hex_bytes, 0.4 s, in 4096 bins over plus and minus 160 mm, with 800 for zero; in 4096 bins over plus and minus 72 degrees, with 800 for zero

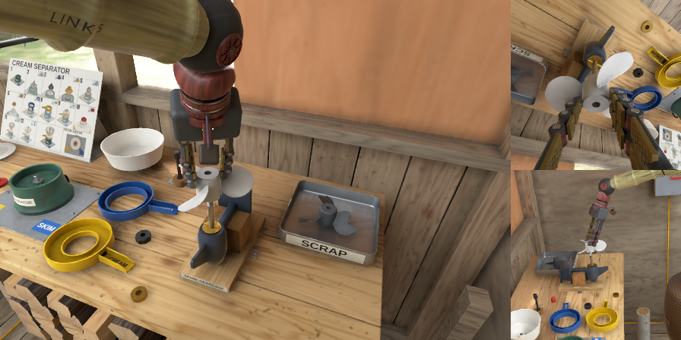R -76 313 467, -9 91 41, -98 0 -20, 43. Camera 579, 1 55 83, 100 -3 0

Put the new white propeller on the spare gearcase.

82C801856800800800BD9
